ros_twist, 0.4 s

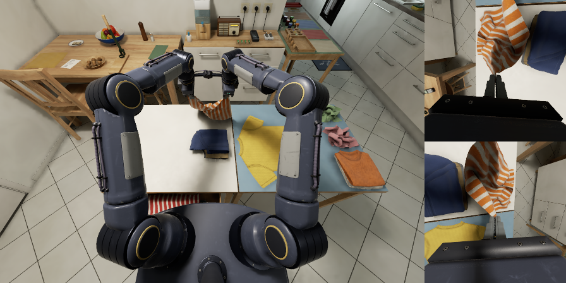R 675 -66 1046, 28 5 -96, 96 5 28, 1. L 674 103 1046, 28 -4 -96, -96 0 -28, 2. Base. Head 0 56. Camera 46 0 1571, 56 0 -83, 0 -100 0

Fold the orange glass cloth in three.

right_twist: {linear: {x: -0.026, y: 0.001, z: 0.149}, angular: {x: -0.02, y: -0.16, z: -0.04}}
right_gripper: {position: 0.000}
left_twist: {linear: {x: -0.024, y: 0.034, z: 0.151}, angular: {x: 0.01, y: -0.16, z: 0.00}}
left_gripper: {position: 0.000}
cmd_vel: {linear: {x: 0.000, y: 0.000}, angular: {z: 0.000}}
head: {pan: 0.00, tilt: 0.00}
